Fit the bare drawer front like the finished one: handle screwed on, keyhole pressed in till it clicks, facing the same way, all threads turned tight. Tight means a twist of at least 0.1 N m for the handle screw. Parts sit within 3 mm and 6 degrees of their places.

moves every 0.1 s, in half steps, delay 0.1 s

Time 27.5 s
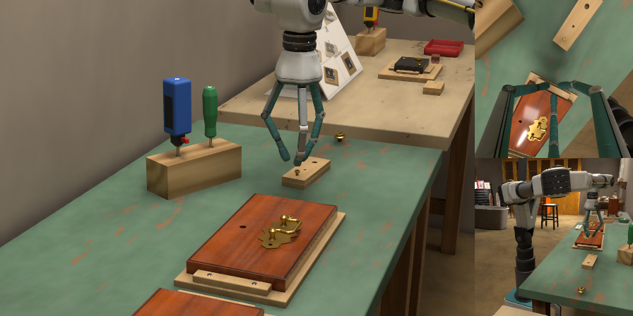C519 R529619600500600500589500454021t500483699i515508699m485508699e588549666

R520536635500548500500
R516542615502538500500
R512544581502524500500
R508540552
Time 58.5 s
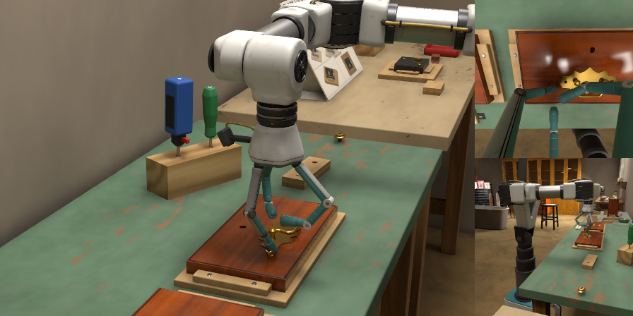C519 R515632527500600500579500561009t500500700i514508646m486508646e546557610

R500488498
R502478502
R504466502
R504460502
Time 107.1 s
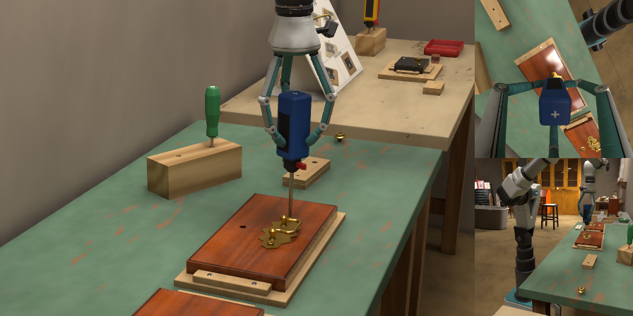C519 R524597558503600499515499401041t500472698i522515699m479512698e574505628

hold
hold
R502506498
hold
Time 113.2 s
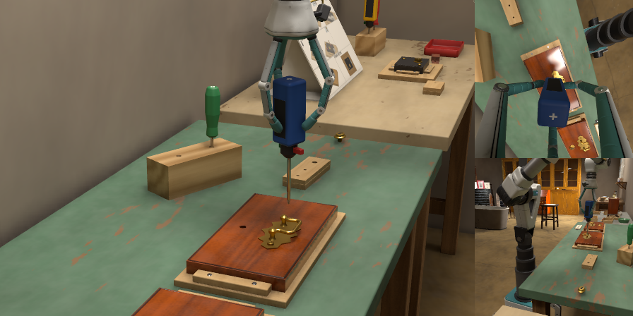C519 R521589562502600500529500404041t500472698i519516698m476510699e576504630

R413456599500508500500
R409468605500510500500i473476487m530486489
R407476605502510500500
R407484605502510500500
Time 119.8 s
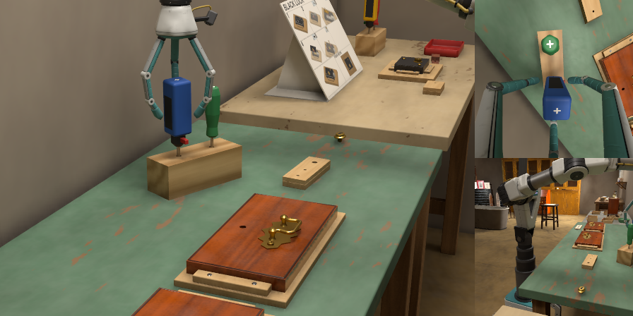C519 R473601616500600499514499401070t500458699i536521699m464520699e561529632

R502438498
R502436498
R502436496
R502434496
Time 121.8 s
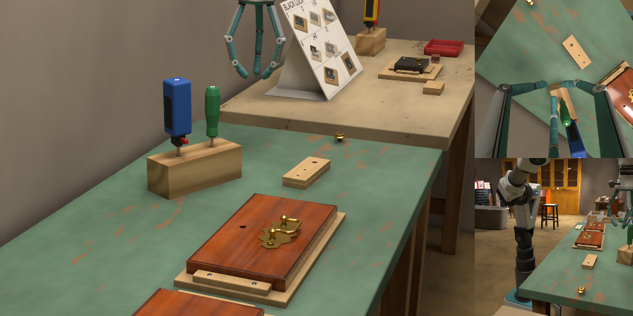C519 R515594653499600499482499402035t500476700i521512699m480512699e606521667

R609556586500532500500
R609560586500532500500e606562552
R607562586500532498500e604570547
R607564586500534498500
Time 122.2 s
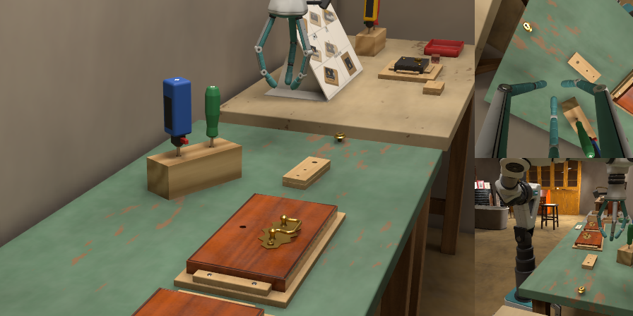C519 R531603666499600499465499406036t500476700i521512699m479512699e623529675

R604566585502534498500
R602568583502532500500
R600574581502528500500e598568519
R596580577500524500500e591570513
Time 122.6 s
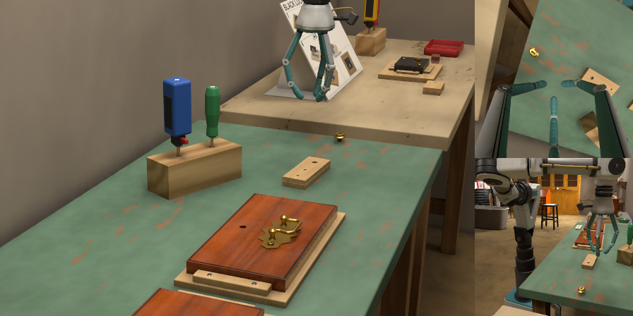C519 R547613680499600500449499414036t500476700i521512699m479512699e639539680

R585582570500518498500e577568510
R572580557500514498500e561556506
R551568538e540536501
R534554522
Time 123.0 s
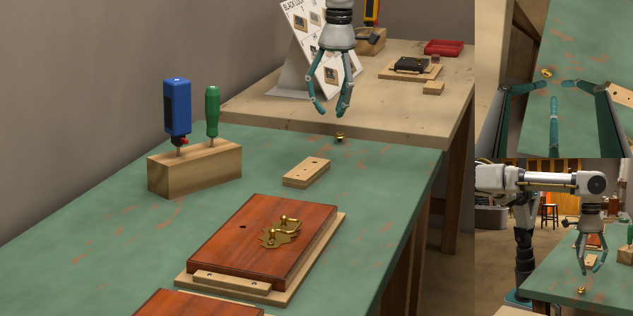C519 R560626691499600499441499419036t500476700i521512699m479512699e650548681

R517534509
hold
hold
R502500498
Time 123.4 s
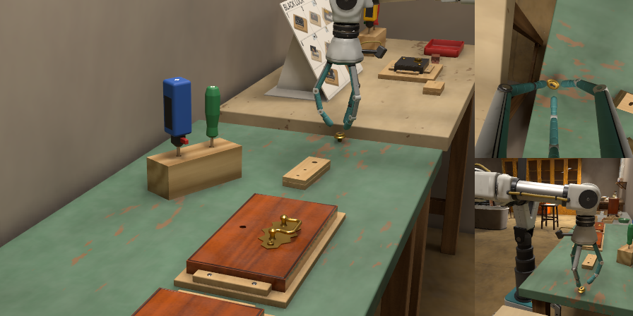C519 R563632693500600499440499420036t500476700i521512699m479512699e651550681

hold
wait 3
R500496498
R498496498
hold
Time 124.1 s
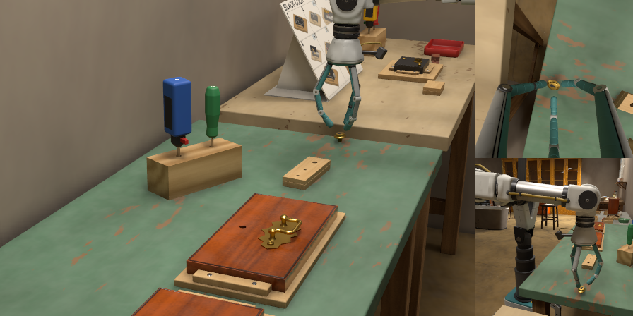C519 R563632693500600499440499420036t500476700i521512699m479512699e651550681

hold
hold
hold
R502510500
R504522502502502500500
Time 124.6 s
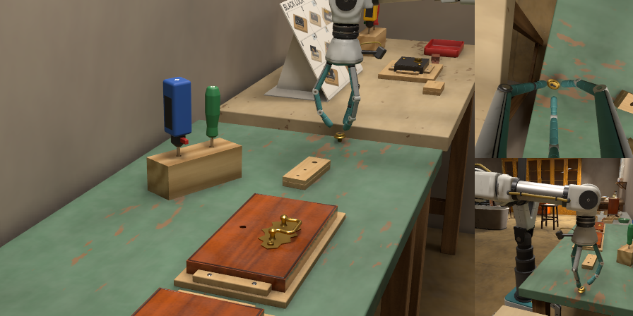C519 R562632693500600499440499420036t500476700i521512699m479512699e651550681

R504530504
R504528502t500503500i499499500m502499500
R502520498t500505500i497498500m504498500
R502512498t500505500
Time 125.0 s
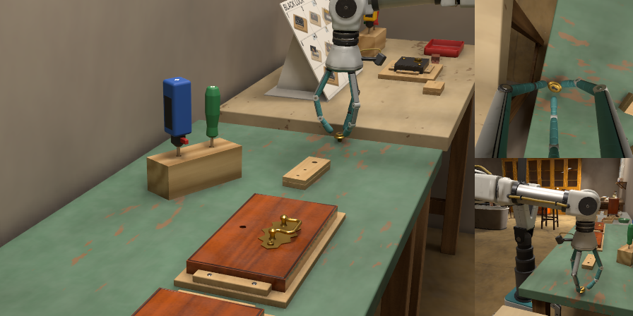C519 R563637694500600500439500421032t500478700i520512699m481511699e650551681

Rt500505500i497498500m504498500
Rt500505500i497498500m504498500
Rt500505500i497498500m504498500
Rt500505500i497498500m504497500
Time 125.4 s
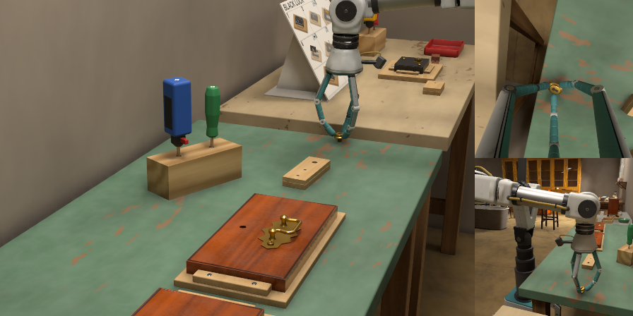C519 R563638694500600500439500421021t500485700i516509699m486509699e650551681

Rt500505500i497498501m504497500
Rt500506500i497498501m504497500
Rt500503499i497499499m503498499
Rt500507497i492496496m509495496
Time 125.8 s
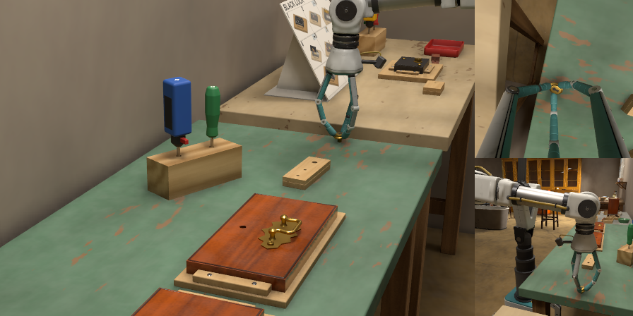C519 R563638694500600500439500421018t500487700i515509700m487508700e650551681

Rt500508496i489494495m512493495
hold
Ri490494496m511493495
hold
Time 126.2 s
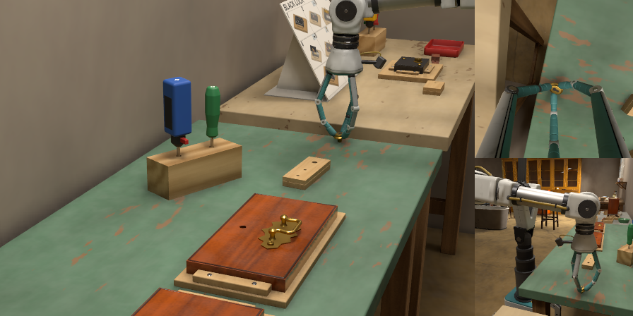C519 R563638694500600500439500421017t500488699i515509699m487508700e650551681

R500494496m511494496
R500480496
R497464490
R487448465500496500500t500505499i493496498m508495497
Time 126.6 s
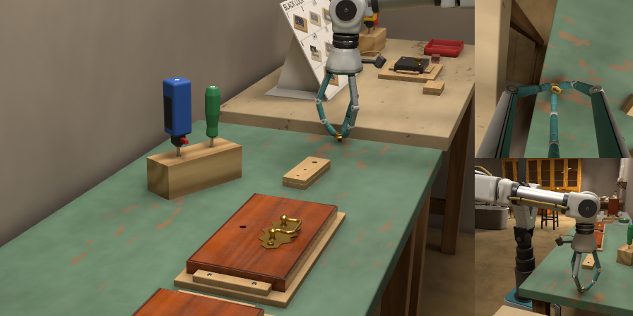C519 R563636694500600500439500421017t500488699i515509699m487508700e651551681

R473442434500494500500
R459444399500484500500
R449452375500476500500e454470499
R444460362500464500500e442466498
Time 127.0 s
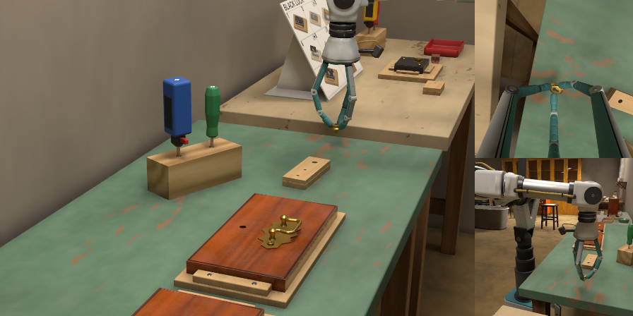C519 R557628682500600500444500417017t500488699i515509699m487508700e647547681

R441466356500454500500e429460495
R439472352500444500500
R439478350500438500500
R439482350500432500500
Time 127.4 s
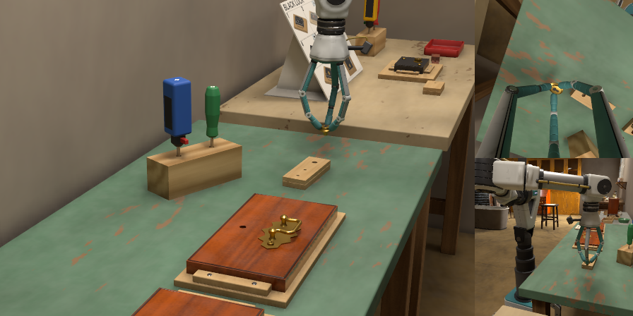C519 R548624660500600501468501405017t500488699i515509699m487508700e634541680

R439484350498430500500
R441486350498430500500e396474476
R439486350498430500500e389474468
R439488350498430500500e385474460
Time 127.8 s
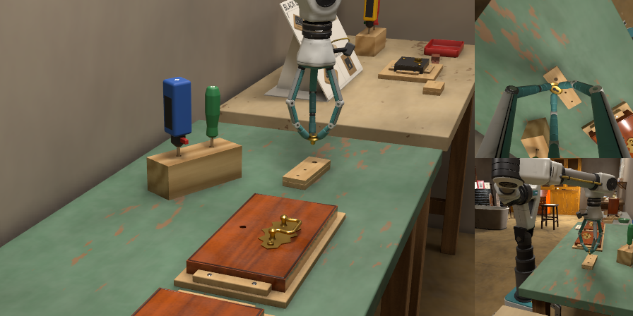C519 R539622638500600500505500400017t500488699i515509699m487508700e617536676

R439490350500430500500
R439492350500428500500
R439494348498428500500
R439494350498430500500
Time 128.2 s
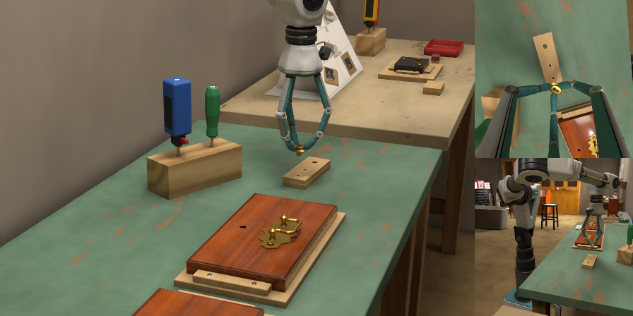C519 R530621618500600501537501407017t500488699i515509699m487508700e603533670

R439496350498430502500e384496424
R441498350498430502500
R441500350500430502500
R439500350500432502500
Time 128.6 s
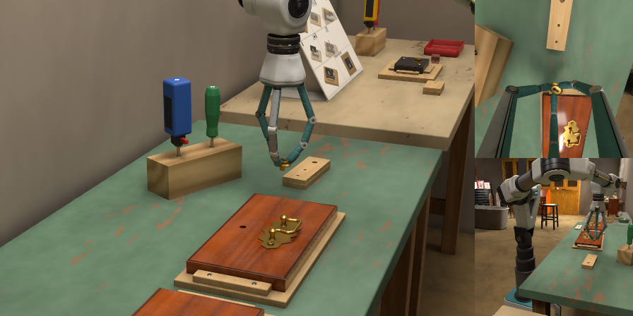C519 R521621596500600500568500427017t500488699i515509699m487508700e584532659

R439502350500438500500
R439506350498446500500
R441510352498456500500
R444516362498468502500
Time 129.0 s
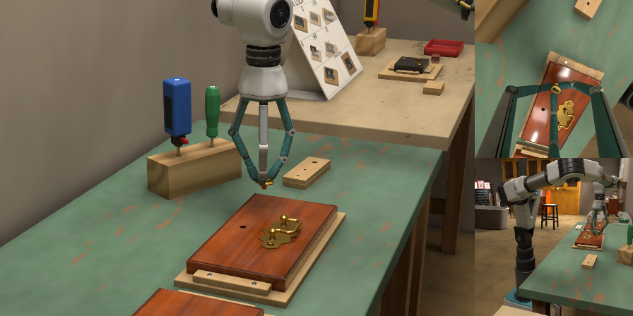C519 R510622570501600500589499455017t500488699i515509699m487508700e564535639

R451522375500480502500
R463528406e454518423
R478530439500494502500
R490522469
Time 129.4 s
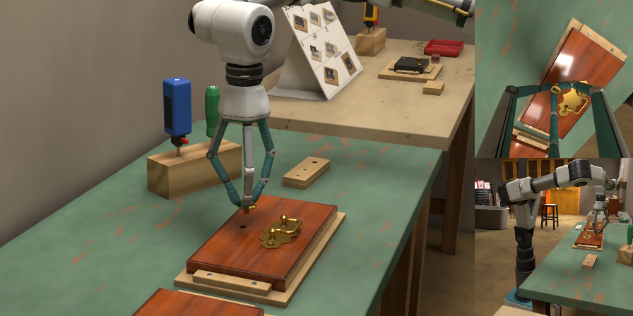C519 R503626554500600500593500463017t500488699i515509699m487508700e555538625

hold
hold
hold
hold
hold
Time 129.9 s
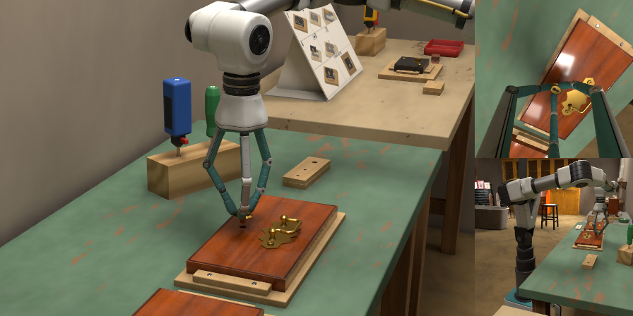C519 R502627553500600500593500464017t500488699i515509699m487508700e554538624

hold
R500500498
R500504498500502500500
R500508498
R502512498
R502512498
R502514498502500500500
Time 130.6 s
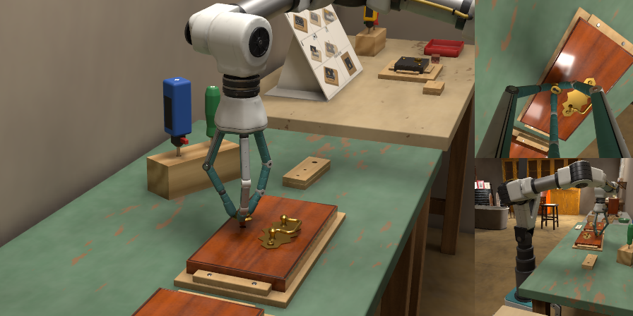C519 R502629553500600500593500463017t500488699i515509699m487508700e554539624

R502512498
R502512496
R502510496
hold
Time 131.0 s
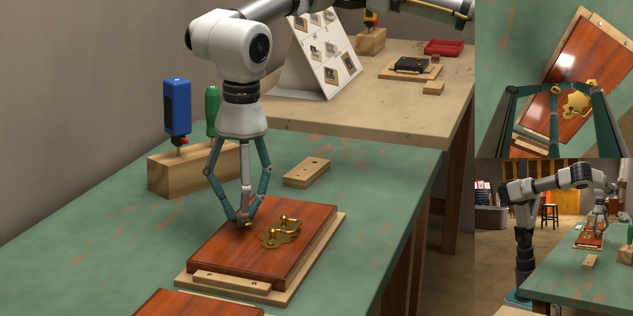C519 R502631553500600500593500463017t500488699i515509699m487508700e553540623

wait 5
R502500498
hold
hold
Rt500503499i497498499m504498499
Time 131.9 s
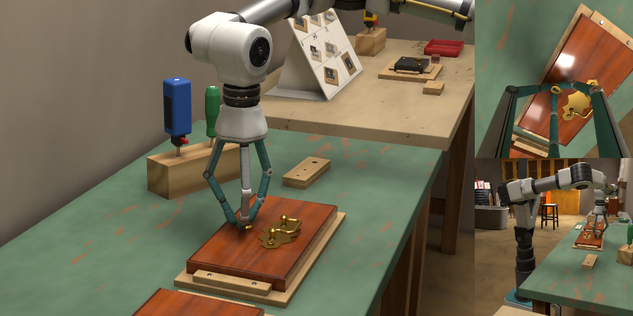C519 R502632553500600500593500463017t500488699i515509699m487508700e553541623

R500496498t500501500i500500501m500501500
Rt500499500i501501500m499501500
R502494498t500498500i502501500m498501500
R502494498t500497500m498501500
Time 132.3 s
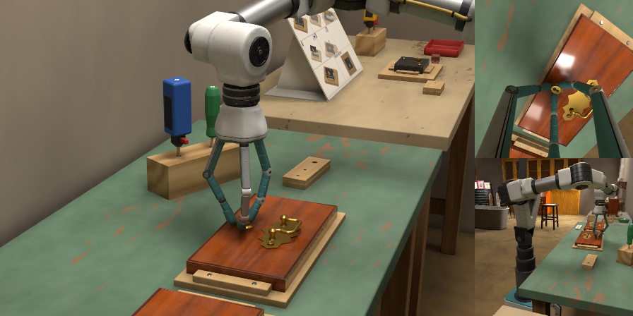C519 R502632553500600500593500463020t500487699i516510700m486509700e553541623

R502490498t500496500i503502500m497501500
R502484498t500492500i505503500m495502500
R502480498i503502500m496502500
R502482498i501500500
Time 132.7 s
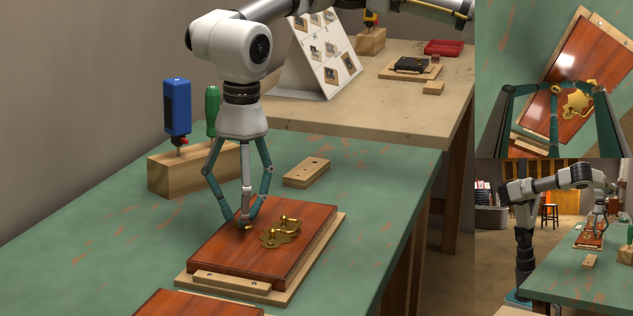C519 R503630553500600500593500463032t500479699i521512700m481511700e554540624

Ri499499500
hold
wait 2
R502498496t500505500i496498500m505497500
R506498494
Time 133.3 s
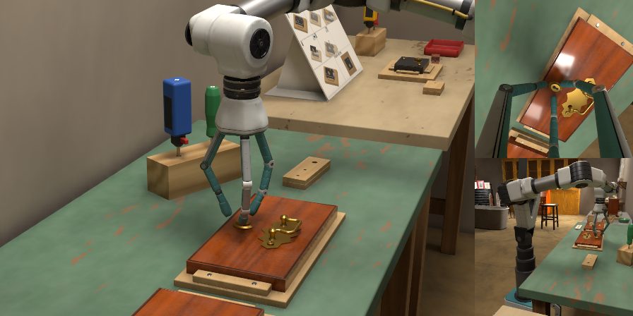C519 R503629553500600500593500463032t500478699i520511700m480511700e554539624

R508498493t500505500i496497500m505497500
Rt500505500i496497500m505497500
R506502496t500505500i496497500m505497500
R502506498t500505500i495498500m505497500
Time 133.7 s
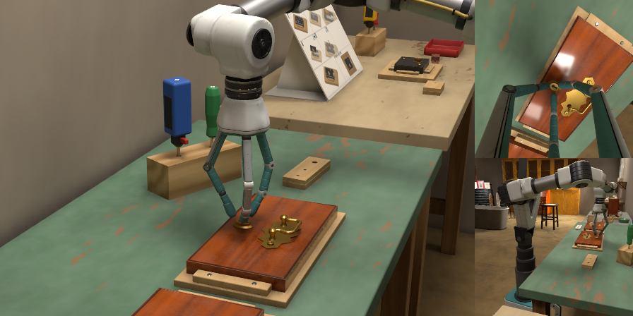C519 R503629553500600501593500463018t500485699i514508700m487507700e554539624

R502510498t500505500i495498500m505497500
R502514498t500505500i495498500m505497500
R502514498t500505500i496497500m505497500
R502516498t500505500i496497500m505497500
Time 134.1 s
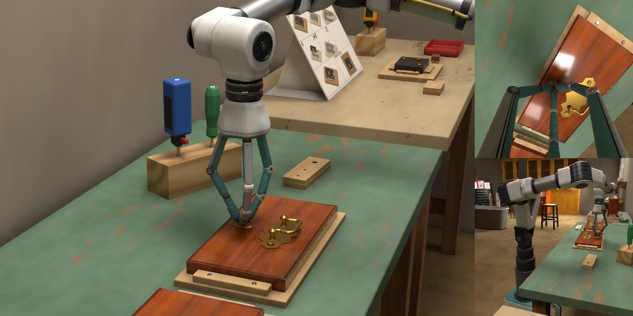C519 R504630552500600500593500463005t500492699i509505700m493504700e554540624

R500522500t500505500i495498500
R500526500i495498500
R500530500i495498500
R502536500t500505498i494497498m507496497
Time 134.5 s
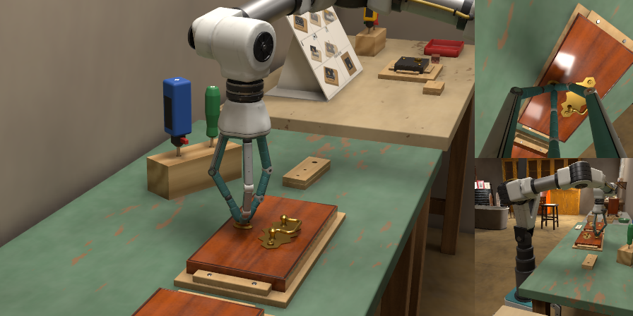C519 R503630552499600500593501463001t500495700i507504700m494504700e553540624

R502538500t500509496i489494495m512493495
R502544500t500512495i485491493m516491493
R502546500
R498500498500500500500
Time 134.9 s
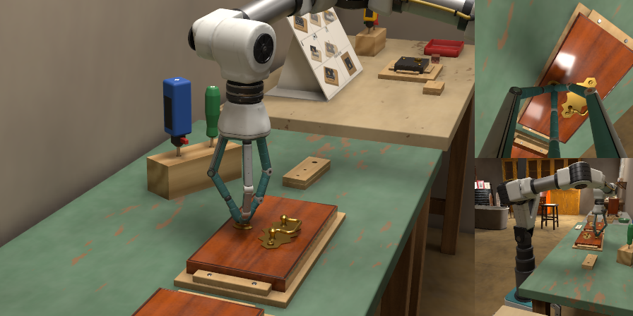C519 R503631552499600500593501463000t500496698i505503698m496504698e553540623

hold
hold
hold
hold
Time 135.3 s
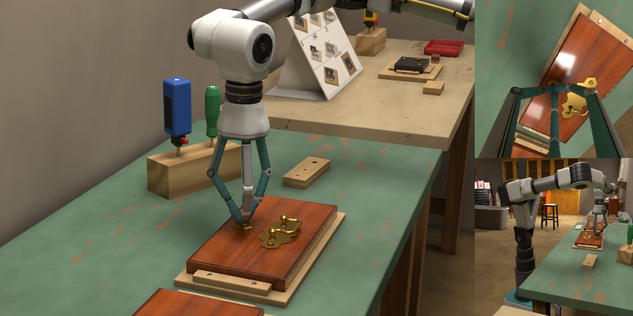C519 R503631552499600500593501463000t500496698i505504698m496504698e553540624

hold
R500488498
R500472498
R504444496
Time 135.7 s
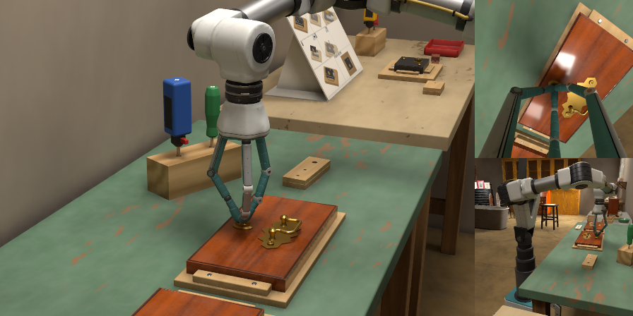C519 R503630552499600500593501463000t500496698i505503698m496504699e554540624

R510418493i487492495m513491495
R521394488t500501498i495497497m505496497
R533380484502500498500t500485500i510506500m489505500
R546380475t500475501i521512501m478512500
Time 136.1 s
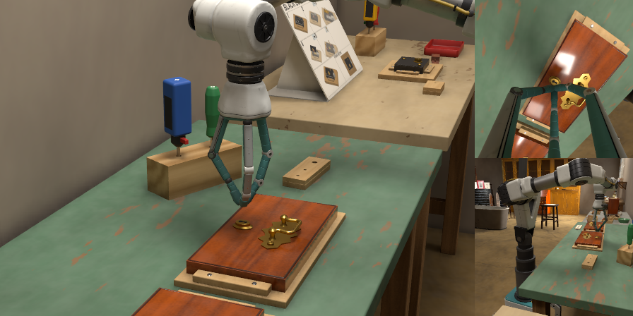C519 R504618551499600500593501463000t500494698i505503698m496503699e556532624

R554390472t500476502i521512502m478513502
R550412472t500487501m486508501
R540434477i505503500
R527462486
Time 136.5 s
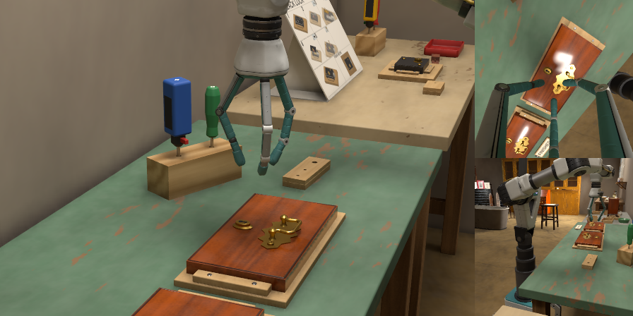C519 R512602548499600500593501463049t500469700i526515700m473515700e559524623

hold
R508492495
hold
hold
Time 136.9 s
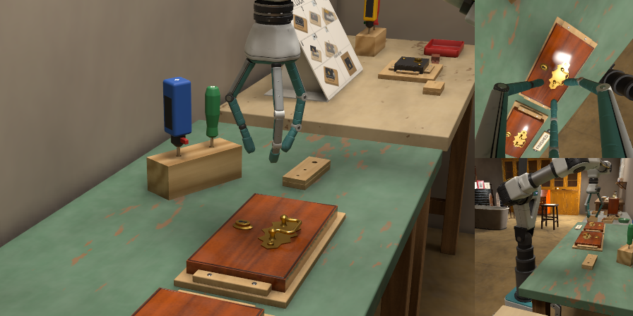C519 R514598547500600500593500463050t500469700i527516700m473516700e559523623

hold
hold
hold
hold
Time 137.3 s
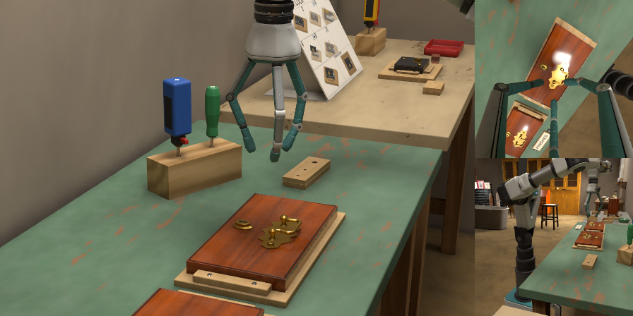C519 R514598547500600500593500463050t500469700i527516700m473516700e560523623

hold
hold
hold
hold
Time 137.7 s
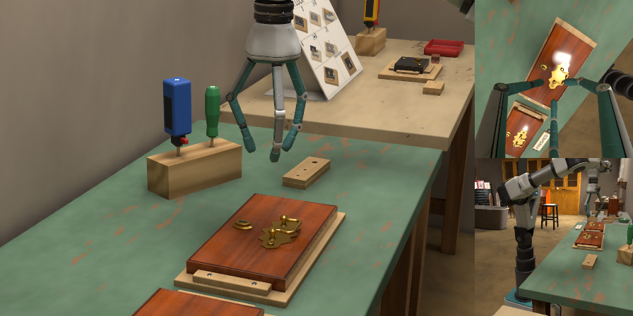C519 R514598547500600500593500463050t500469700i527516700m473516700e560523623

done
